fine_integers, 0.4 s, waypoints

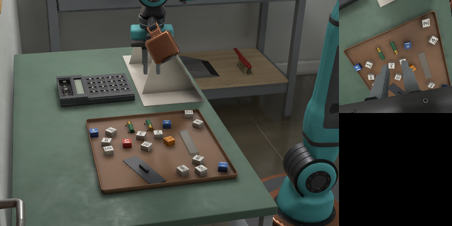R 562 -33 182, -1 0 -100, -99 14 1, 23. Base. Camera 821 1364 791, -19 -86 -46, -98 21 2
56217,-3301,18222,20559,-23656,-17,2315,0,0,0

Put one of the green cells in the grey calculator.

56931,-2666,2038,22649,-21720,-24,2315,4,0,0
